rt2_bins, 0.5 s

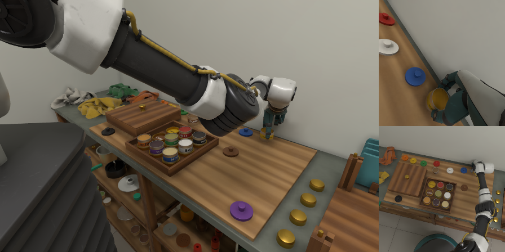R 464 -660 50, 0 0 -100, 95 -32 0, 46, tips 15 14 125, 24 75 125, 6 75 126, -10 41 66, -22 39 60. Base. Camera -259 -351 456, 89 -1 -45, -3 -100 -3

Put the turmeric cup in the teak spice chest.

0 128 128 128 128 128 128 180 129 147 125 128 119 126 128 122 126 128 128 126 129 128 125 128 128 128
